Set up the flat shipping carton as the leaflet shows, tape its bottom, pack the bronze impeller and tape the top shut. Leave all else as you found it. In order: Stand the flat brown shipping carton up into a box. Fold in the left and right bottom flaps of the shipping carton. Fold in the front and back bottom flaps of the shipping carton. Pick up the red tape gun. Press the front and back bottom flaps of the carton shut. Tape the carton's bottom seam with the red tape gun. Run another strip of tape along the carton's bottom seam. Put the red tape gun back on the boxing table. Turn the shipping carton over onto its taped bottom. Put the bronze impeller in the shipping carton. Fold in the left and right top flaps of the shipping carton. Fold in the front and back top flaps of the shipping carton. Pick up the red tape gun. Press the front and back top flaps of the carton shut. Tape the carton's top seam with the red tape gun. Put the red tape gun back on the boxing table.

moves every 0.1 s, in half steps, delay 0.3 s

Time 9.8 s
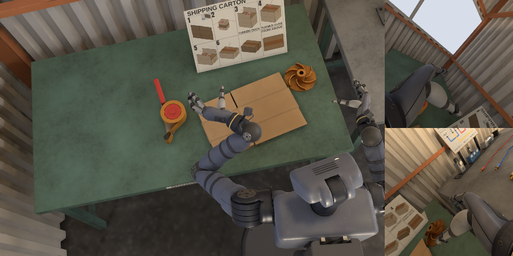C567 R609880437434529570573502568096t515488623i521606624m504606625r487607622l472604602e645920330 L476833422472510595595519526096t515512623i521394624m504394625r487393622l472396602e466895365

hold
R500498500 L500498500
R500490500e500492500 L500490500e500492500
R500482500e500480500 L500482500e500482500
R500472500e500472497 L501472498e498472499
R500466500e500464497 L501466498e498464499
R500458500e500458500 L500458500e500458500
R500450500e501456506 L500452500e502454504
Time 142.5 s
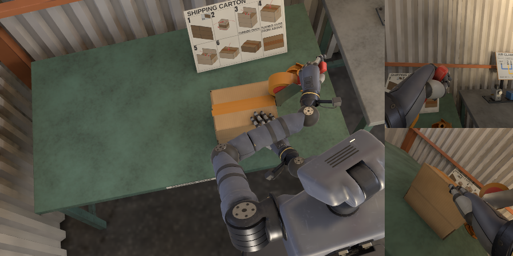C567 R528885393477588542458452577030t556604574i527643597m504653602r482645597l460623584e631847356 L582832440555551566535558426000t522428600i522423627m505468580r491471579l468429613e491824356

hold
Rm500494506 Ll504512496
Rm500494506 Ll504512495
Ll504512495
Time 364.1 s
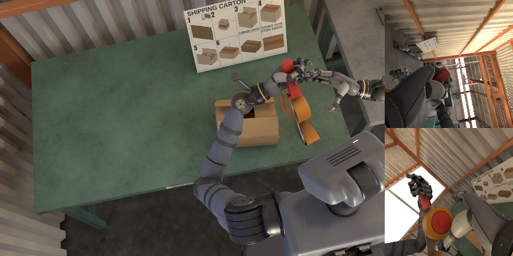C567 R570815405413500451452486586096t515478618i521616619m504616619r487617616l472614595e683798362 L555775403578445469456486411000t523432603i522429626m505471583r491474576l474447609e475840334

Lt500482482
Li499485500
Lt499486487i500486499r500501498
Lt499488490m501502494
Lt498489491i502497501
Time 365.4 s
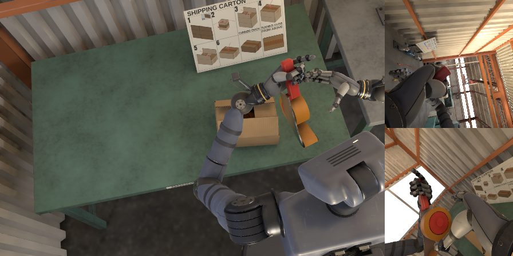C567 R570815405413500451452486586096t515478618i521616619m504616619r487617616l472614595e683797362 L555774403578445469456486411000t520426597i525402627m505469579r491473572l477454606e475840334

Li503505502m500500495l503510493
Li507502501m500501497l504509493
Lt501489488i508499500m500500498r500499499l504508492
Lt499490490i508501500l504508492
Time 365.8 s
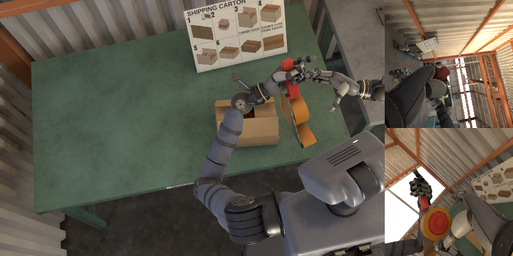C567 R570815405413500451452486586096t515478618i521616619m504616619r487617616l472614595e683797362 L555774403578445469456486411000t522426597i519400626m505467576r491471568l476457603e475840334

Li505505501r500499498l503508491
Li501507502l502508491
hold
hold
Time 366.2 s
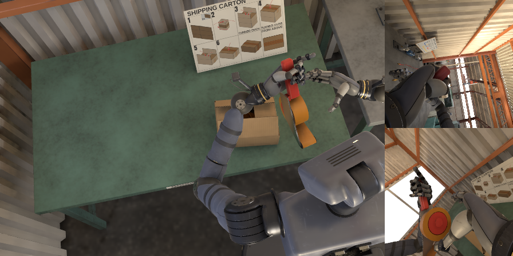C567 R570815405413500451452486586096t515478618i521616619m504616619r487617616l472614595e683797362 L555774403578445469456486411000t527424593i527395625m506467574r491470567l481468594e475840334

Rt505503502i501501499
Rt534525505i502507496m500505500r500502499
Rt558557494i504519487m500517496r499508497l498502499
Rt556586474i505522483m500527490r497519490l494506494
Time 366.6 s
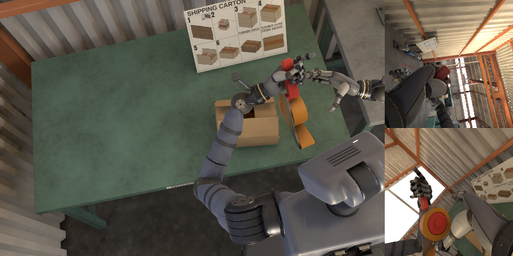C567 R570815405413500451452486586096t515478618i521616619m504616619r487617616l472614595e683797362 L555774403578445469456487411000t526424593i527397625m506467574r491469566l481474588e475840334

Rt519596456m500530484r496522486l491507492
Rt486574460i502509492m500520487r497515489l492504495
Rt476539479i501506494m500509492r498508493l494503496
Rr499505495l497503496
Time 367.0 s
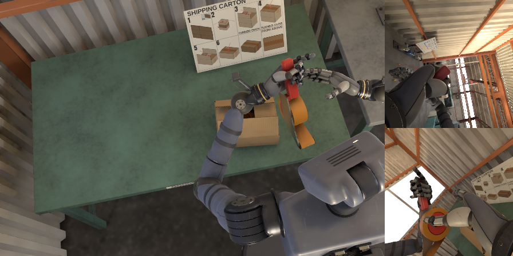C567 R570815405413500451452486586089t573529614i524633607m504633616r486626612l469616594e683797362 L555774403578445469456487411000t526424593i527397625m506467574r491469566l481474587e475840334

Rt490505500m500501499
R498502499501500498500t494503500 L496498499499498502500
R496506499502502494500 L485500503500492503500
R490514500506502489500t499501499 L464502506502484504500e470494483
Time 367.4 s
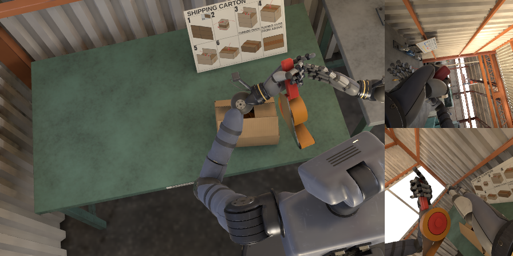C567 R570815405413500451452486586032t561601575i527643597m504653603r483643600l461621587e683797362 L555774403578445469456487411000t526424593i527397625m506467574r491469566l481474587e475840334

R483522502510504482500 L443506510505476507500e457492470
R477530502512504476500 L427508513506470508500
R474534500513506475500 L420510515508466509500
R474534500514506473500 L420508515508464509500
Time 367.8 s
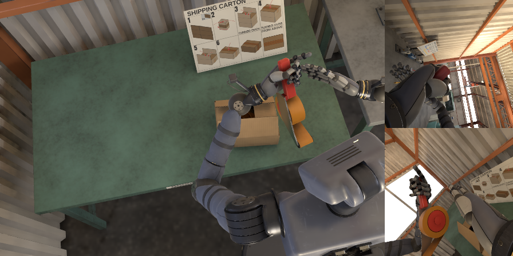C567 R569817405412504452452486587030t555604575i527644597m504654602r482644598l460623585e682797362 L552775404580446474461487409000t526424593i527397625m506467574r491469566l481474587e472839333

R476534501514506473500 L422508516505464509500
R477534502514506473500 L422508516505464509500
R476536501514506473500 L421510518508464509500
R475536502514506473500 L421510518508464509500
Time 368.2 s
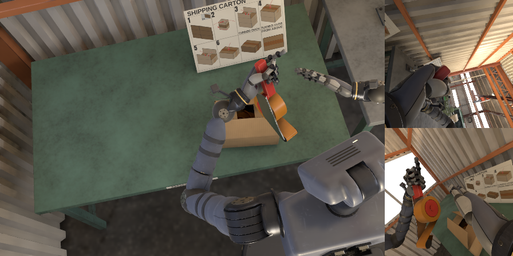C567 R564825406413524457453487587030t556604575i527644597m504653602r482644598l460623585e681795365 L536777408587452491485491401000t526424593i527397625m506467574r491469566l481474587e464839324

R473534501514506473500 L422510516506464508500
R476534501514506473500 L422510516506464508500
R476536501514504473500 L422510516508464509500
R474536500514504473500 L424510517507464511500e478488474
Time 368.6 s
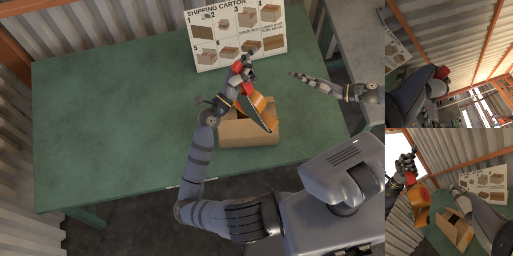C567 R559833407418545464454488588030t556604575i527644597m504653602r482644598l460623585e677791371 L519780413590458513512497401000t526424593i527397625m506467574r491469566l481474587e458838315

R473536501514506473500 L424510517505464509500e473484476
R473536501514506473500 L422510516506464508500e478486479
R474536500514506473500 L422512516506464508500
R474536500514506473500 L422516516506468505500
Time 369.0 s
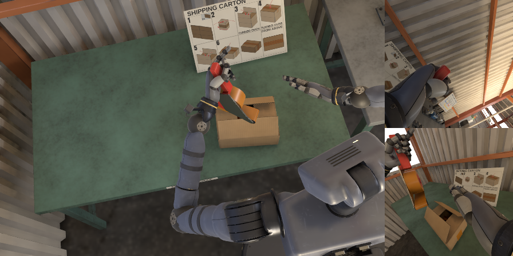C567 R554842408428563472455488588030t556604575i527644597m504653602r482644598l460623585e670783381 L502783418586462534538504408000t526424593i527397625m506467574r491469566l481474587e455837309

R474538500514506473500e424474541 L420524512504474501500e531524497
R474538500514506473500 L417540507502482494500e593562509
R473536501514506473500 L411550502501490486500e611564519
R473538501514504473500e424502526 L412564497499496479500e564532511
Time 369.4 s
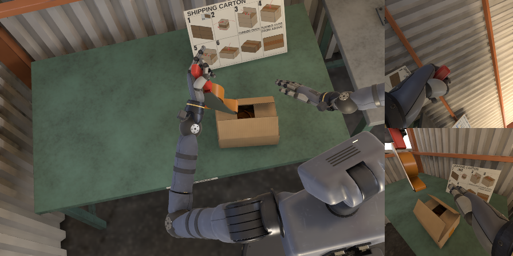C567 R548850409441579482457488589030t556604575i527644597m504653602r482644598l460623585e658777390 L485785423577464553560512421000t526424593i527397625m506467574r491469566l481474587e455837306

R473538501514504473500e432518519 L411558494502500478500e550518518
R473538498514506473500e432530514 L410560493502500478500
R472538500514506473500e427524513 L413560496501500477500
R473540501514506473500 L413558496499500479500
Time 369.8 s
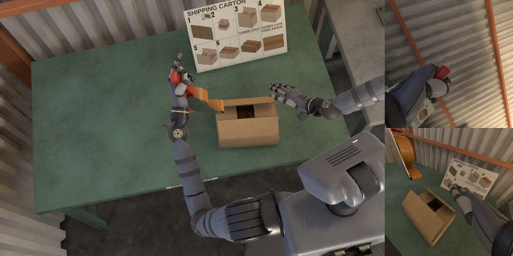C567 R543859410457590493458487590030t556604575i527644597m504653602r482644598l460623585e641775397 L466795424568457559567506426000t526424593i527397625m506467574r491469566l481474587e472848308

R472540500514506473500 L413560496499500479500
R473536498513504475500e433532499 L416556495499500479500
R476534498512504479500e453544495 L426556496499500479500
R486530499510504485500e468546492 L446554497500500484500
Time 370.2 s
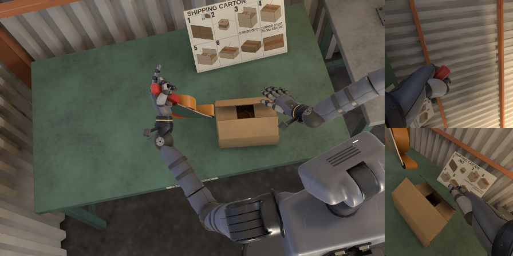C567 R538868410476597503459487590030t556604575i527644597m504653602r482644598l460623585e625780400 L446808424560446558568496426000t526424593i527397625m506467574r491469566l481474587e478850313

R493526496505502491500e481540492 L473552498499500489500
R498522496e495532493 L490550500499500492500
R501518496501500498500e505530494 L500552500499500492500
R502516494e508528494 L502552501
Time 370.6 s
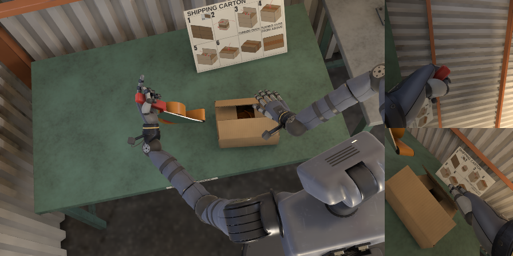C567 R534875411492599512460486591030t556604575i527644597m504653602r482644598l460623585e614788400 L430821423552438558566487426000t526424593i527397625m506467574r491469566l481474587e476847319

R502518494e508526494 L502552501499500494500
R501520496e504526493 L500550500499500492500
R501518496 L500552500
R501518496502500501500 L500550500499500494500
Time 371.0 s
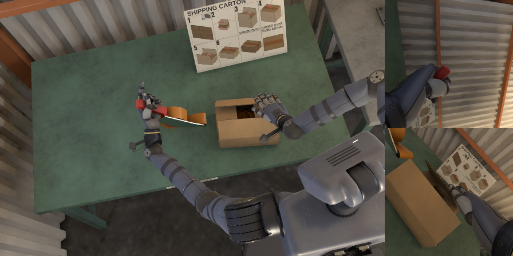C567 R533880410495599513460486590030t556604575i527644597m504653602r482644598l460623585e614794398 L428832423549435558566484426000t526424593i527397625m506467574r491469566l481474587e476846322

R501520496e504524493 L502546501499500494500
R500524497507500504500e509540486 L502536501499500494500
R501526498513500506500i500499501e510548482 L501524498
R500530500518500510500e504546480 L501512498
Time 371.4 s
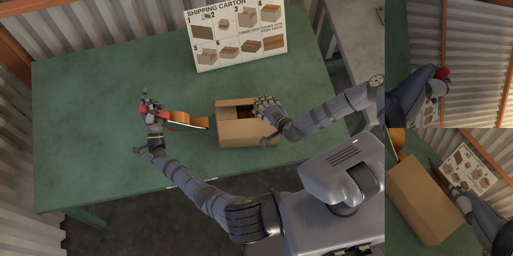C567 R533884409494599513460486590030t556604575i527644596m504653602r482644598l460623585e614799397 L428844423547433558565481426000t526424593i527397625m506467574r491469566l481475587e475844327

R499534502522500511500i500498502e502552476
R498540499522500511500e505562468
R500542497521500509500e508566462
R501542496518498507500e508560462 L502498501
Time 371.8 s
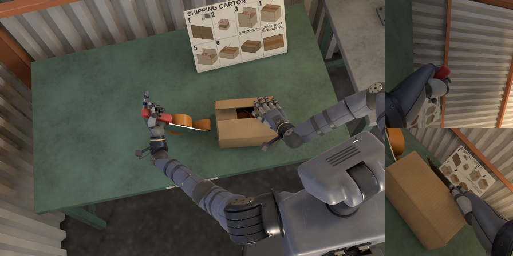C567 R533889410490597522461476589029t555604574i527644596m504653602r482644598l460623585e616807394 L428850423545432558565480426000t526424593i527397625m506467574r491469566l481475587e473841330

R501542496510498503500t503498502e504548467
R501538498504500501500i499498502
R501538498t501498502
R501536496500500500500t502498502i499498503
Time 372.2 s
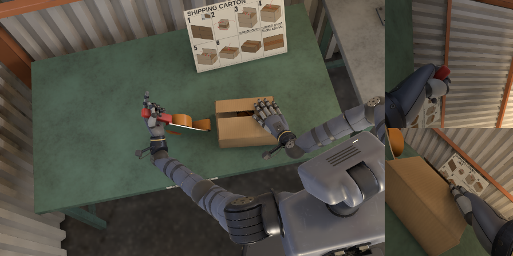C567 R532896411483592537463460584029t555605573i527644596m504653602r482644598l460623585e617820387 L428850423545432558565480426000t526424593i527397625m506467574r491469566l481475587e473841330

R503534497t501498503l500500501
R504532495t502498503i500497504m500500499
R503526497i500496505
R504522498t503497503m500498502l500499501
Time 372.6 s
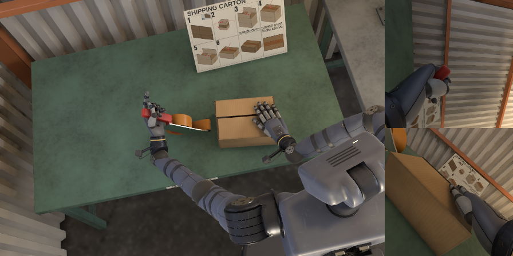C567 R532902411482590540464456582030t555605573i526645594m504654602r482645597l460623584e616825382 L428850423545432558565480426000t526424593i527397625m506467574r491469566l481475587e473841330

Ri500496505m500499502
Rt503498502m500498502r500498503l500499501
Ri500497503m500498503l499500500
Rt503498501i500498503
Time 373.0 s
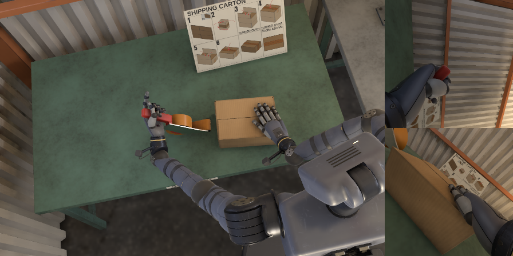C567 R532905410481589541464455582030t555604575i527645596m504655600r483646596l460623585e615827381 L428850423545432558565480426000t526424593i527397625m506467574r491469566l481475587e473841330

Rt503497501i500497503m500498503r500499502l499500499
Rt502498501r499498503
R503516497i500498502m500497503r499497503l499500499 L499502507
Ri499496504r500495505l499500499 L498502509
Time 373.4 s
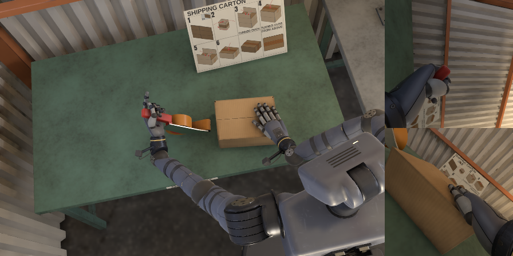C567 R532905410481589541464455582031t556604575i527644596m504655601r483646597l460623585e615827381 L428850423545432558565480426000t526424593i527397625m506467574r491469566l481475587e473841330

Rt500499501r500496504l499500498
Rm499497503r499498502l499500498
Rl499501497
Rt502499501m499497503l499502496
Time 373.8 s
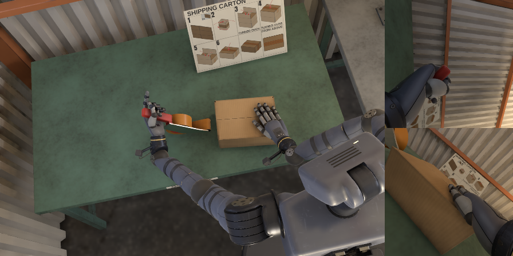C567 R532905411481589541464455582031t556603575i527644596m505654601r482645597l460622586e615827381 L428850423545432558564480426000t526424593i527397625m506467574r491469566l481475587e472840331

Rl499503495 L503504505498500496500
Rm500497504r500497503l499503494 L510512510499502494500
Rt503499501m500496504l499503493 L519514515499504494500
Rt502499501l500503496 L524510515499504494500
Rl501500500 L531504513
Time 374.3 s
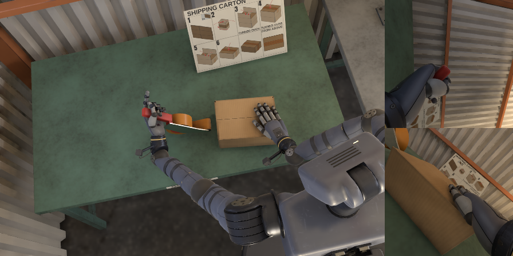C567 R532905410481589541464455582030t555604575i527644596m504654601r482646597l460623585e615827381 L428851424545432558564480426000t526424593i527397625m506467574r491469566l481475587e473840331

Rt501499501i500496505m500496505l501497504 L532494508
Rm500497504 L527488504
Rm500496505r501497504l500498503 L526492503
L520496504i493504501m500500497r500499499
